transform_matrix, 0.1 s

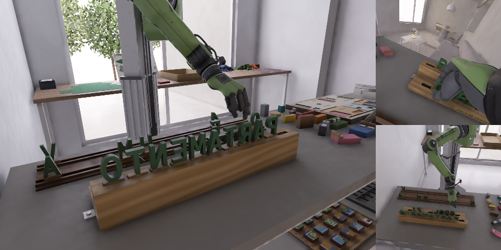R 412 -526 115, 27 6 -96, 64 -76 14, 14, tips 15 26 124, 15 68 126, 6 43 74, -10 40 66. Base. Camera 385 -1235 321, -18 93 -32, 98 18 -3
matrix: 0.717 0.641 0.275 0.412 0.652 -0.756 0.060 -0.526 0.246 0.136 -0.960 0.115; gripper: 0.014; thumb: 0.015 0.026 0.124; index: 0.015 0.068 0.126; middle: 0.006 0.043 0.074; ring: -0.010 0.040 0.066
base: 0.000 0.000 0.000

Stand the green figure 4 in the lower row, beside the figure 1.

matrix: 0.724 0.635 0.271 0.394 0.658 -0.753 0.004 -0.491 0.206 0.175 -0.963 0.115; gripper: 0.015; thumb: 0.015 0.025 0.124; index: 0.015 0.069 0.126; middle: 0.006 0.043 0.075
